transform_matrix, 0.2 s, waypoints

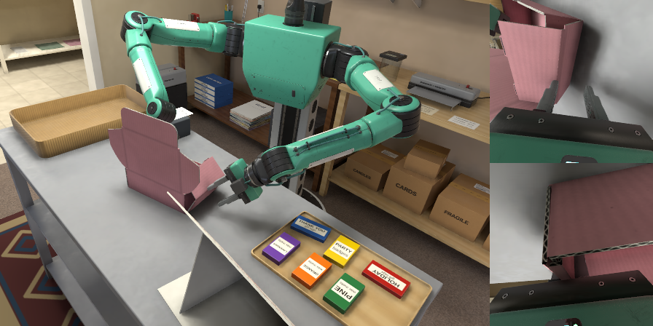R 717 -191 845, 55 -2 -84, 3 100 0, 9. L 715 96 882, 23 -72 -65, 2 67 -74, 44. Base. Camera 1412 531 1528, -75 -38 -55, -49 87 6
right matrix: -0.836 0.029 0.548 0.717 0.023 1.000 -0.018 -0.191 -0.548 -0.003 -0.836 0.845; gripper: 0.009
left matrix: -0.972 0.023 0.232 0.715 -0.157 0.672 -0.724 0.096 -0.173 -0.740 -0.650 0.882; gripper: 0.044
base: 0.000 0.000 0.000

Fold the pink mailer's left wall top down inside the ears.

right matrix: -0.836 0.029 0.549 0.717 0.022 1.000 -0.020 -0.191 -0.549 -0.005 -0.836 0.843; gripper: 0.000
left matrix: -0.947 0.021 0.320 0.715 -0.225 0.668 -0.709 0.108 -0.228 -0.744 -0.628 0.888
